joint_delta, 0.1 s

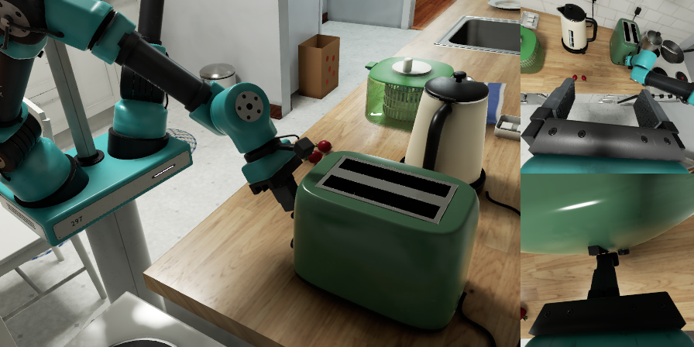R joints -23 43 100 -65 27 68, 732 -14 98, 52 6 -85, 12 -99 0, 0. L joints -40 -22 133 -64 42 -110, 386 205 436, 84 -11 -53, -4 -99 13, 94. Camera 1140 -538 596, -57 62 -55, 76 65 -6

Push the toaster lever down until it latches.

R496487514499501505540 L499500500500501500500
